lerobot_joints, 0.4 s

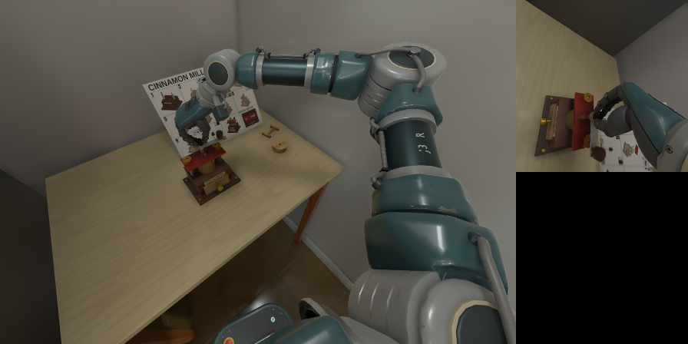R joints 105 41 -103 94 110 -49 -31, 581 -40 189, 15 -4 -99, 25 97 0, 9, tips 13 31 125, 23 56 125, 6 55 126, -10 43 56, -22 41 51. Torso joints 678. Base. Camera 125 -34 554, 58 -25 -77, -40 -92 0
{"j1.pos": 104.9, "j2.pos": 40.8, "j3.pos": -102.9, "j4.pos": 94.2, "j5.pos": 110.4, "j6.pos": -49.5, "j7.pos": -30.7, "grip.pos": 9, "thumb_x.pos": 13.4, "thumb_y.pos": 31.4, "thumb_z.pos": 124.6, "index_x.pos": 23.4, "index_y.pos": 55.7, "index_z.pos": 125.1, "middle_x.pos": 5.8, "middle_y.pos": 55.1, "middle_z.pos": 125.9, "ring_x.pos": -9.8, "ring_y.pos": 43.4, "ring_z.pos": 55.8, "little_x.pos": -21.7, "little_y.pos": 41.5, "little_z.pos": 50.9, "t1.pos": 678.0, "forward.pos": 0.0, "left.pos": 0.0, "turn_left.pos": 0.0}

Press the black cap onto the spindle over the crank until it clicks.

{"j1.pos": 104.7, "j2.pos": 40.8, "j3.pos": -102.9, "j4.pos": 94.2, "j5.pos": 110.2, "j6.pos": -49.3, "j7.pos": -30.7, "grip.pos": 0, "thumb_x.pos": 13.6, "thumb_y.pos": 47.9, "thumb_z.pos": 119.5, "index_x.pos": 22.4, "index_y.pos": 47.6, "index_z.pos": 122.1, "middle_x.pos": 5.9, "middle_y.pos": 46.6, "middle_z.pos": 120.9, "ring_x.pos": -9.9, "ring_y.pos": 43.5, "ring_z.pos": 55.5, "little_x.pos": -21.0, "little_y.pos": 40.7, "little_z.pos": 51.8, "t1.pos": 678.1, "forward.pos": -0.1, "left.pos": 0.1, "turn_left.pos": 0.0}
